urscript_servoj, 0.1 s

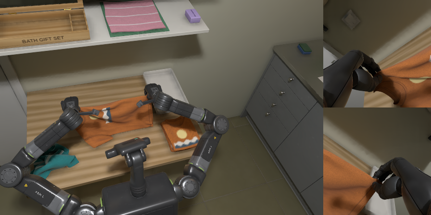R joints 135 46 -75 109 -114 89 -119, 589 -177 229, 35 0 -94, 94 0 35, 0, tips 16 46 121, 22 59 126, 5 58 125, -13 53 122, -28 55 109. L joints 137 48 -78 109 68 -86 59, 591 190 228, 35 0 -94, -94 0 -35, 0, tips 16 -44 122, 20 -59 125, 4 -59 125, -13 -53 122, -27 -56 109. Torso joints 85. Base. Camera -260 124 1244, 58 -26 -77, -31 -95 9
servoj([2.3596, 0.8048, -1.3150, 1.9099, -1.9837, 1.5505, -2.0793]) # right
rq_move(255) # right
set_thumb([0.016, 0.046, 0.121]) # right
set_index([0.022, 0.059, 0.126]) # right
set_middle([0.005, 0.058, 0.125]) # right
set_ring([-0.013, 0.053, 0.122]) # right
set_little([-0.028, 0.055, 0.109]) # right
servoj([2.3876, 0.8452, -1.3541, 1.9105, 1.1789, -1.5072, 1.0332]) # left
rq_move(255) # left
set_thumb([0.016, -0.044, 0.122]) # left
set_index([0.020, -0.059, 0.125]) # left
set_middle([0.004, -0.059, 0.125]) # left
set_ring([-0.013, -0.053, 0.122]) # left
set_little([-0.027, -0.056, 0.109]) # left
set_torso([0.085])
set_base([0.000, 0.000, 0.0000])

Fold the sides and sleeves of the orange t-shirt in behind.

servoj([2.3796, 0.7696, -1.3069, 1.8356, -2.0410, 1.5105, -2.1158]) # right
set_thumb([0.019, 0.067, 0.110]) # right
set_index([0.021, 0.043, 0.119]) # right
set_middle([0.005, 0.050, 0.121]) # right
servoj([2.4018, 0.8151, -1.3375, 1.8351, 1.1289, -1.4696, 0.9922]) # left
set_thumb([0.019, -0.067, 0.111]) # left
set_index([0.020, -0.043, 0.119]) # left
set_middle([0.004, -0.051, 0.122]) # left
